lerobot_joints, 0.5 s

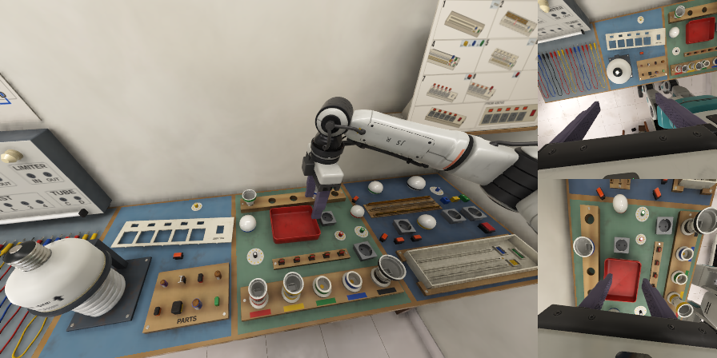R joints 81 37 -79 97 -96 97 -29, 476 -168 137, -1 0 -100, -100 3 1, 68. L joints 10 124 31 108 -41 112 -146, 268 350 450, 0 0 -100, 0 -100 0, 128. Torso joints 375. Base. Head -6 43. Camera 152 -9 550, 73 -7 -68, -10 -99 0
{"right_j1.pos": 81.5, "right_j2.pos": 37.2, "right_j3.pos": -79.3, "right_j4.pos": 96.9, "right_j5.pos": -95.8, "right_j6.pos": 96.5, "right_j7.pos": -29.4, "right_grip.pos": 53, "left_j1.pos": 10.2, "left_j2.pos": 124.1, "left_j3.pos": 30.6, "left_j4.pos": 107.5, "left_j5.pos": -41.3, "left_j6.pos": 112.0, "left_j7.pos": -145.7, "left_grip.pos": 100, "t1.pos": 375.2, "forward.pos": 0.0, "left.pos": 0.0, "turn_left.pos": 0.0, "pan.pos": -5.8, "tilt.pos": 43.0}

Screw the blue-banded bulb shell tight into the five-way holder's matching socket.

{"right_j1.pos": 83.0, "right_j2.pos": 33.8, "right_j3.pos": -81.4, "right_j4.pos": 78.4, "right_j5.pos": -96.8, "right_j6.pos": 93.2, "right_j7.pos": -103.1, "right_grip.pos": 53, "left_j1.pos": 10.2, "left_j2.pos": 124.1, "left_j3.pos": 30.6, "left_j4.pos": 107.5, "left_j5.pos": -41.3, "left_j6.pos": 112.0, "left_j7.pos": -145.8, "left_grip.pos": 100, "t1.pos": 375.2, "forward.pos": -0.1, "left.pos": 0.0, "turn_left.pos": 0.0, "pan.pos": -5.7, "tilt.pos": 43.0}
